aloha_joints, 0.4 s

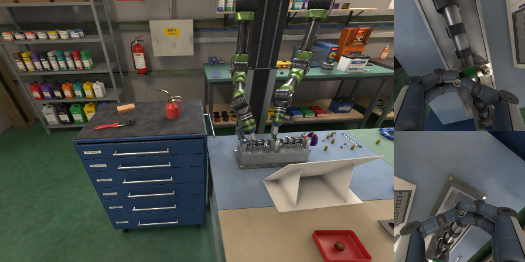R joints 12 6 78 34 -59 121, 540 -267 155, 0 1 -100, -82 -57 0, 1, tips 0 -10 129, 12 10 130, -12 7 129. L joints -39 11 72 -13 -44 -160, 490 -84 156, 0 0 -100, 91 -41 -1, 2, tips 0 10 129, 12 -10 131, -12 -9 130. Torso joints 841. Base. Camera 1370 -577 802, -83 4 -56, 6 100 -2
[-0.674, 0.191, 1.249, -0.226, -0.774, -2.787, 0.02, 0.000, 0.010, 0.129, 0.012, -0.010, 0.131, -0.012, -0.009, 0.130, 0.214, 0.097, 1.364, 0.589, -1.028, 2.120, 0.01, 0.000, -0.010, 0.129, 0.012, 0.010, 0.130, -0.012, 0.007, 0.129, 0.841, 0.000, 0.000, 0.000]

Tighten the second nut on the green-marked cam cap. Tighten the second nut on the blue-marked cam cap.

[-0.699, 0.206, 1.231, -0.400, -0.838, -2.498, 0.01, 0.000, 0.013, 0.128, 0.012, -0.012, 0.130, -0.012, -0.012, 0.130, 0.234, 0.129, 1.330, 0.658, -1.157, 1.915, 0.02, 0.000, -0.013, 0.128, 0.012, 0.013, 0.130, -0.012, 0.012, 0.130, 0.841, 0.000, 0.000, 0.000]
